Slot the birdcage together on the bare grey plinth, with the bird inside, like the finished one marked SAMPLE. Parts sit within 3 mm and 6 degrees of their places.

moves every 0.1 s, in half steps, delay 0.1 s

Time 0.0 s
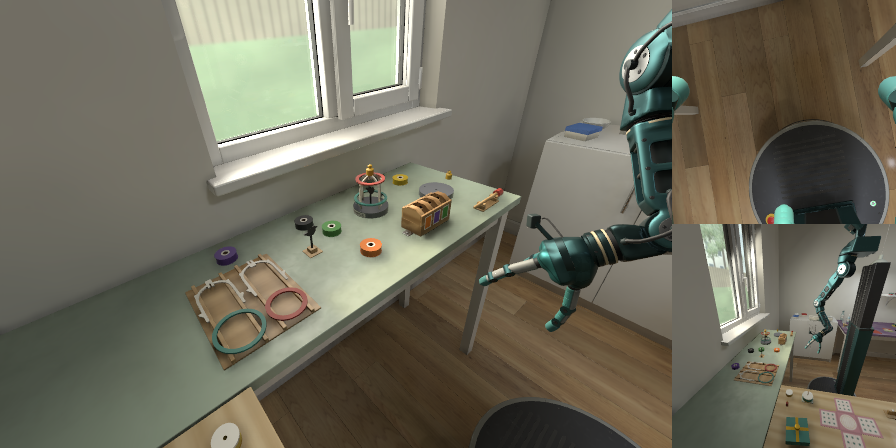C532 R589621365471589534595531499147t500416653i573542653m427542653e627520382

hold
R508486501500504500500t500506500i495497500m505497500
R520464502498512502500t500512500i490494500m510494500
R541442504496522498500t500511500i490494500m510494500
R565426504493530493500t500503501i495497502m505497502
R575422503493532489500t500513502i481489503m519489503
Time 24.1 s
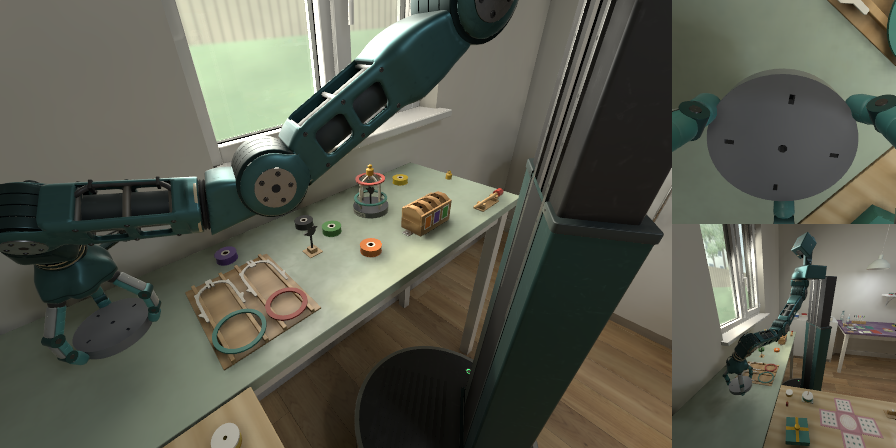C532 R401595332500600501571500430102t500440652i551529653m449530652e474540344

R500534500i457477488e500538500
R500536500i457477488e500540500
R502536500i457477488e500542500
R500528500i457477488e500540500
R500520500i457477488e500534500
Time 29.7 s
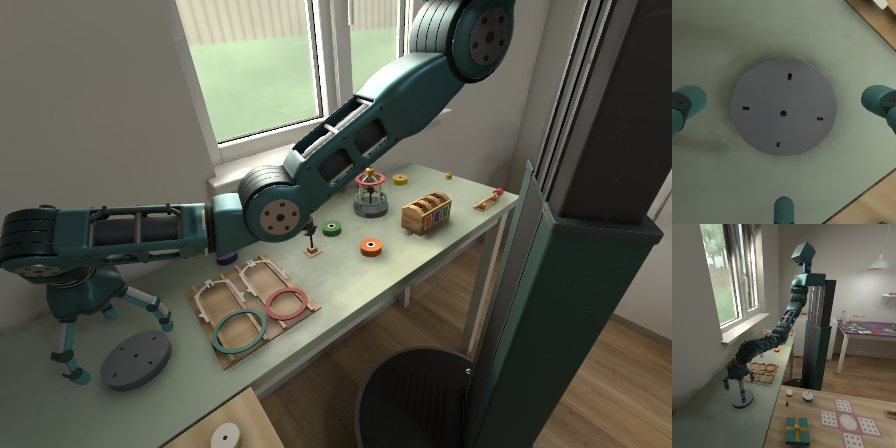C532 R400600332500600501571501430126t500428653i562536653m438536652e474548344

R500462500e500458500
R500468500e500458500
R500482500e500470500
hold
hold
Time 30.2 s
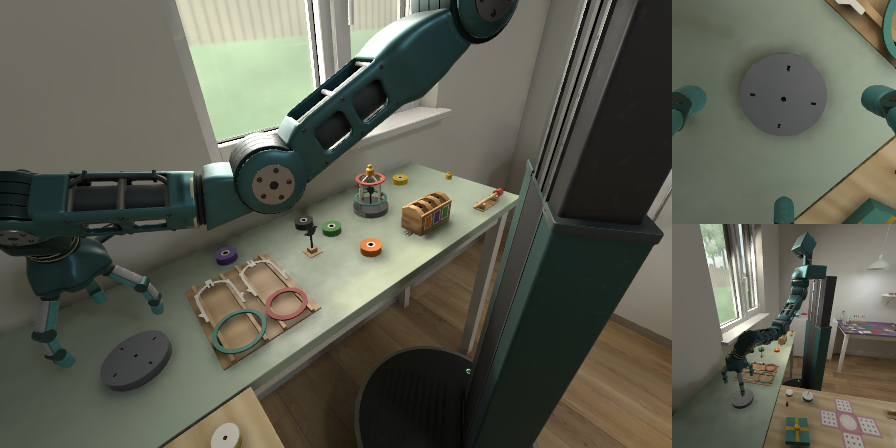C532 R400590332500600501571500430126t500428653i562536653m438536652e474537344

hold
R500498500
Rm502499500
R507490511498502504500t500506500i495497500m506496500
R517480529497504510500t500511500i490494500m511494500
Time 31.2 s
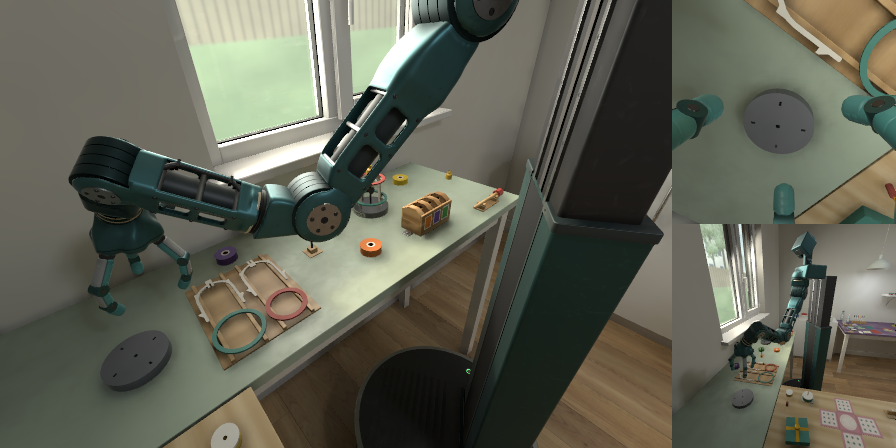C532 R413585348484599497566509426093t500442653i547527653m455526652e488557353

R590490582499506510500t500507500i490494500m510494500
R590490580499504506500t500509500i490494500m510494500
R588490580500504500500t500510500i489494500m510494500
R588494580502504496500t500512500i489494500m510494500
R588496580501504494500t500512500i490494500m504498500
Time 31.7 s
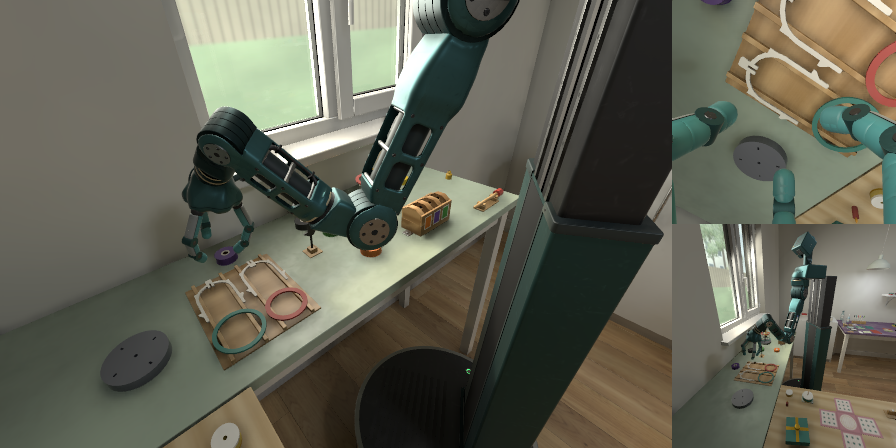C532 R437582369477597497562512423063t500454653i533519653m469518652e508572365

R588500582501504490500t500512500i495497500m504498500
R586504582503504488500t500512500i496498500m503498500
R582510583503506486500t500507498i490494496m511494497
R578516583505506484500t500501500i499499500m501499500
R569522578504506482500t500503499i497498499m502499499
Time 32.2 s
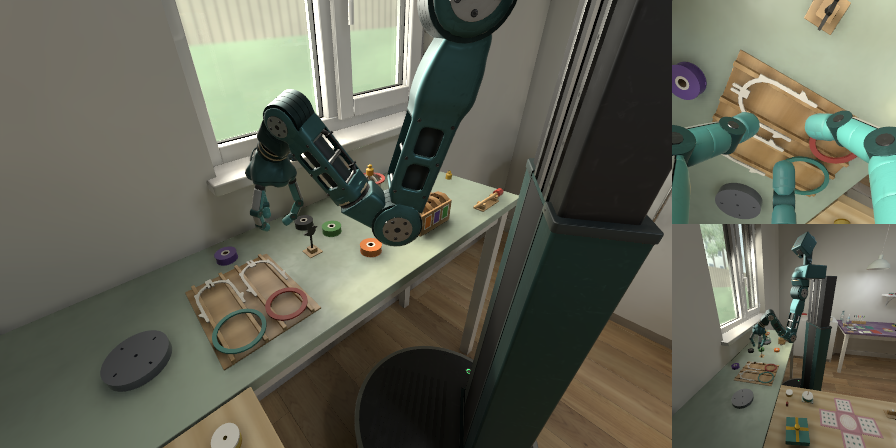C532 R461583392486599499559508420036t500470652i521512651m478512651e522576373

R556526565502508482500t500511497i490494496m509495496
R543526550501506484500t500502501i503502501m498501501
R532526537499504488500t500499501m496502502
R520520522
R509510509502500498500
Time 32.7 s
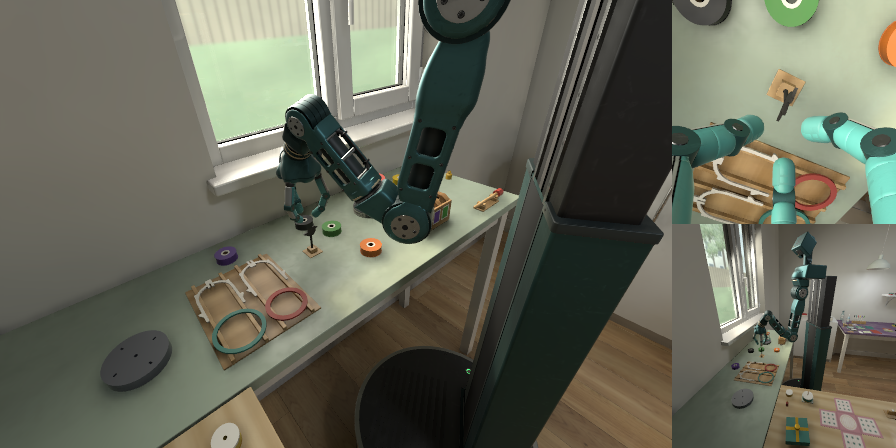C532 R475590406499600499556500417036t500473652i522513652m478513652e529578376

R502502502502500498500
hold
hold
R500520502496494502500t500504500i495497500m505497500
R502540502494488505500
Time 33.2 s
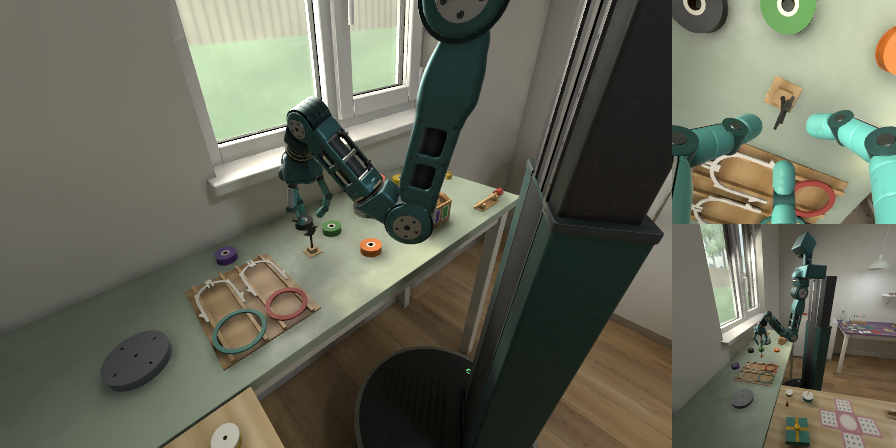C532 R475591407500600500557500418039t500472652i525514653m476514653e530578376

R504544502494492505500t500504500
R504538500496496504500i497498499m503498499
R502534500t500507498i491495496m509495496
R500530500t500501500i498499499m502499499
R498516500t500505498i493496497m507496497
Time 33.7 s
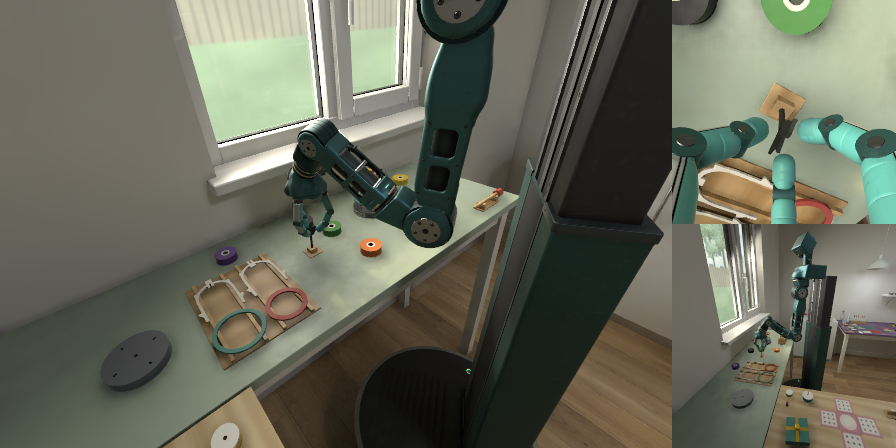C532 R476602407497600496561498421021t500479651i516509651m484509651e539579373

R500504500t500498501i504502502m496502502
hold
hold
Rt500501501i499500501m501500501
Rt500504500i496498500m503498500
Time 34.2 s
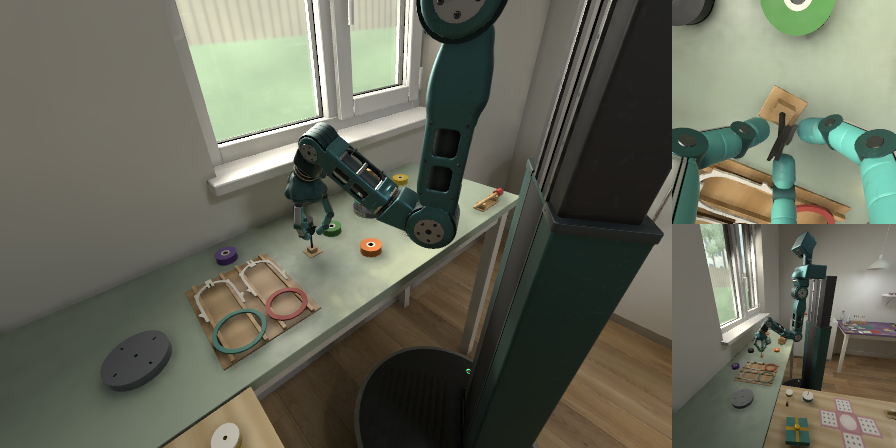C532 R476603407497600496561498421025t500478652i518511652m482510652e540579372

Rt500505500m504498500
Rt500505500i496497500m504498500
Rt500504500i496498500m504498500
Rt500505500i496498500m504498500
Rt500505500i496497500m504498500
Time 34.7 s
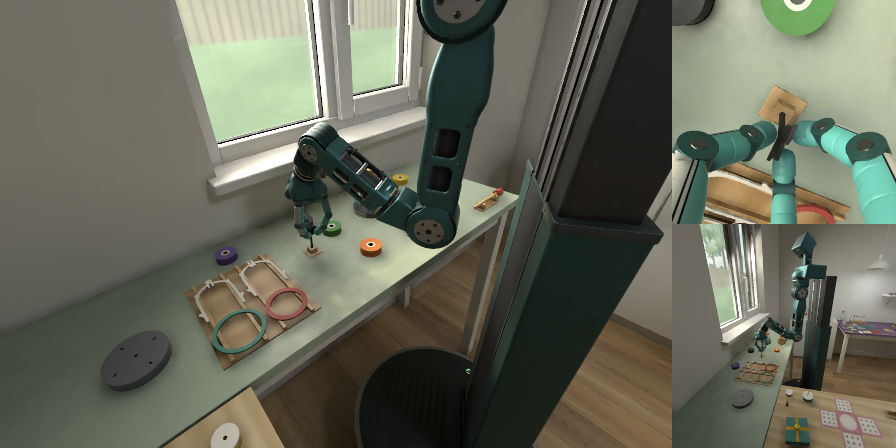C532 R476603407497600496561498421013t500485652i513507652m487507652e540579372

Rt500505500i496498500m504498500
Rt500505500i496497500m504498500
Rt500499500i499500500m505497500
Rt500499499m505497499
Rt500502499i498499499m502499499
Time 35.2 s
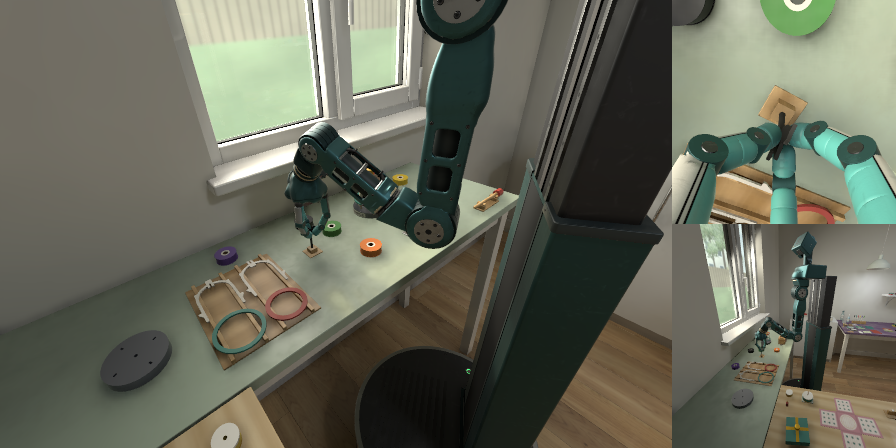C532 R476603407497600496561498421005t500488653i510506653m491505653e540579372

Rt500510496i490494495m507496495
Rt500517492i483490489m514492490
Rt500520489i479487485m520488485
Ri481489486m519489486
Ri482489487m518489487
Ri482489487
R500498500i483489487m517489487
R500480500i483489487m517489487
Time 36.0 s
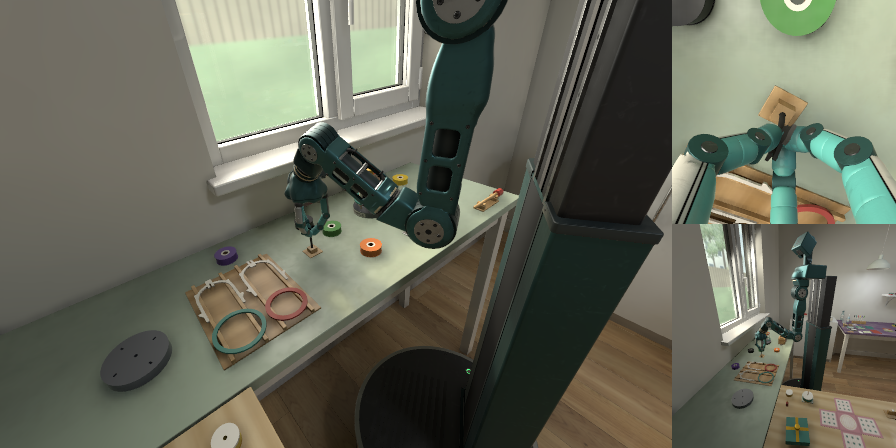C532 R476603407497600496561498421000t500490653i506504651m494503651e540579372

R500462500i483488487m517488487
R500460500i483488487m517488487
R500468500i483488487m517488487
R500482500i483488487m517488487
R500494500i483488487m516488487
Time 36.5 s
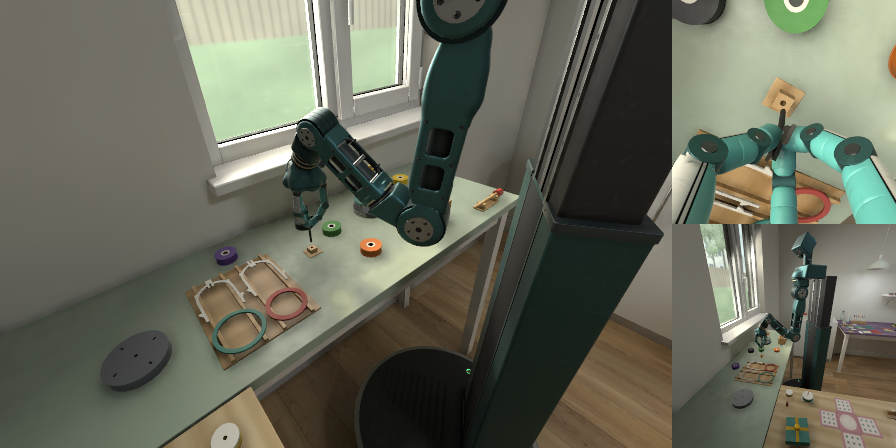C532 R476595407497600496561499421000t500490653i506504651m494503651e536578374

Ri483488487m516488487
Ri484488487m516488487
R498498496502502500500i484487488m516487488
R489486485507510505500i484487488m516487488
R479474468509520513500i484487488m516487488
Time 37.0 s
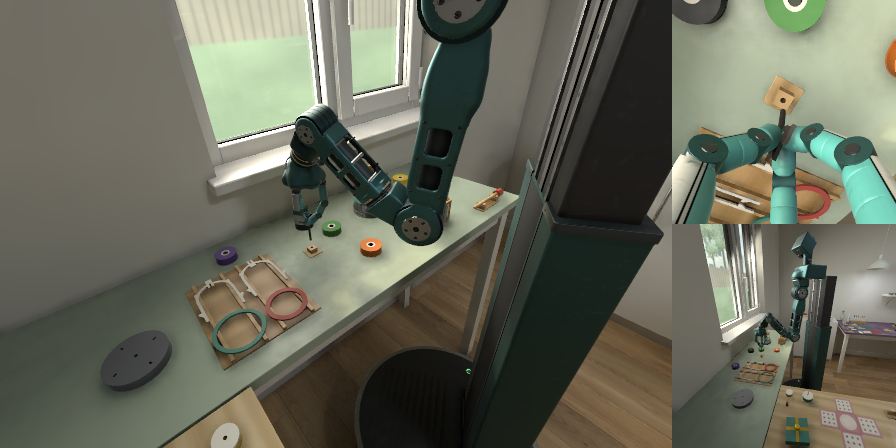C532 R475594407497600497560500420000t500490653i506504651m494503651e535578375

R466472441512530525500i484487488m515487488
R454472418513536533500i484487488m515487488
R443480405507534530500i484487488m515487488
R437490401496528522500i484486488m515486488
R433504402486522517500i484486488m515486488
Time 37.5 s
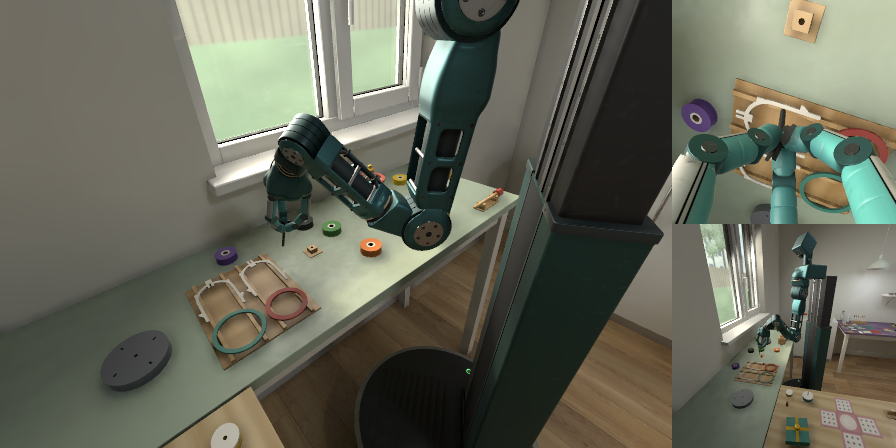C532 R463587387474596510532519407000t500490653i506504651m494503651e534578371

R435514402475520516500i485486488m515486488
R441522403464524519500t500520489i485486487m515486488
R447526404454530524500i485486487m514486488
R456526414450536527500i485486487m514486488
R465522423446544525500i485486487m514486488
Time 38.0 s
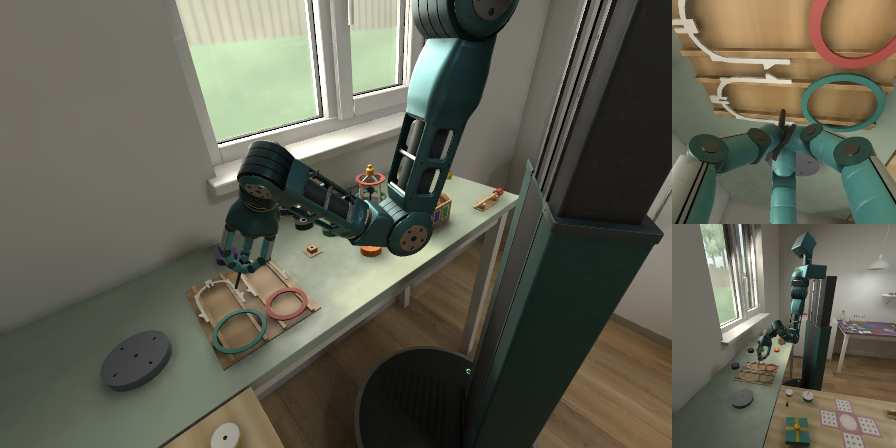C532 R446592360456589491506493400000t500490653i506503651m494503651e524577365

R476520432444548521500i485486487m514486488
R482518439443550517500t500520488i485486487m514486488
R491518445443552511500i485486488m514486488
R497514446442554507500i486486488m514485488
R503510447444556505500i486486488m514485488
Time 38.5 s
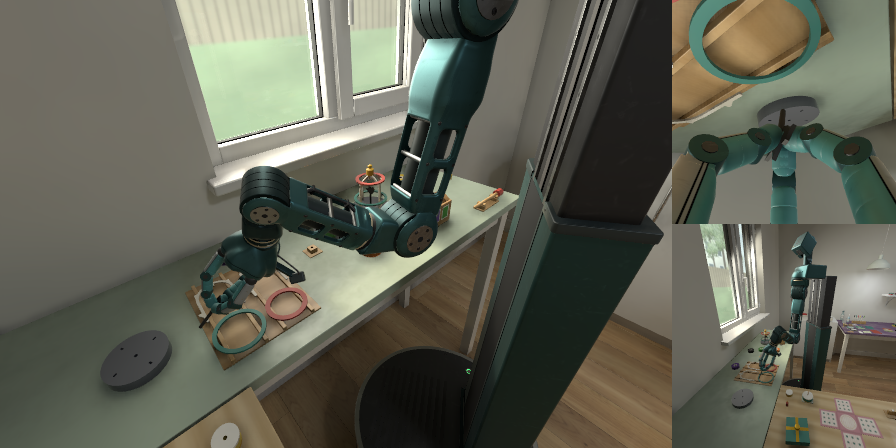C532 R440597342434571476468444424000t500490653i506503651m494503651e526577365

R510506451444558501500i486486488m513485489
R514498453442558497500i486486488m513485489
R518488454441558495500i486486488m513485489
R522480456443558493500i486486488m513485489
R522476456443558491500i486486488m513485489
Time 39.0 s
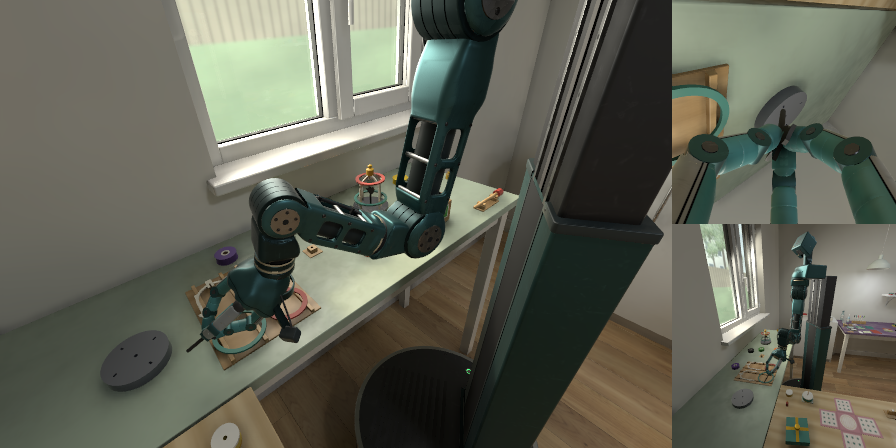C532 R443596328422560483441420488000t500490653i506503651m494503651e529577365

R522470458443556491500i486485488m513485489
R522464460443552491500i487485488m513485489
R521466464449546489500i487485489m512485489
R517470470457538490500i487485489m512485489
R512476479467528491500i487485489m512485489
